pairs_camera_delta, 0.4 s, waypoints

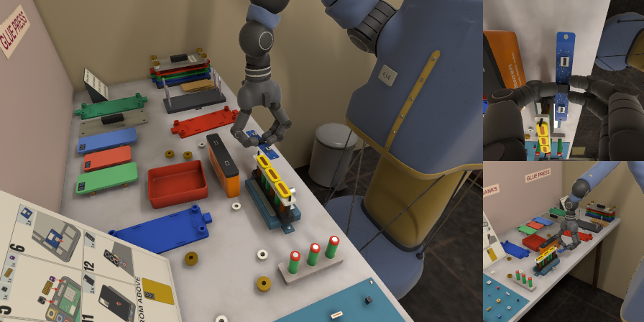R 54 -48 752, 8 83 55, 93 -26 25, 17, tips 0 -21 158, 15 18 160, -15 18 160. Camera 530, -2 -75 -66

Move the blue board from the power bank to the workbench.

position x=+2 y=+39 z=+38 rotation rx=-0.3 ry=+0.0 rz=+0.0 grip=-15 thumb thumb_x=+0 thumb_y=+2 thumb_z=-1 index index_x=+0 index_y=-2 index_z=-1 middle middle_x=+0 middle_y=-2 middle_z=-1
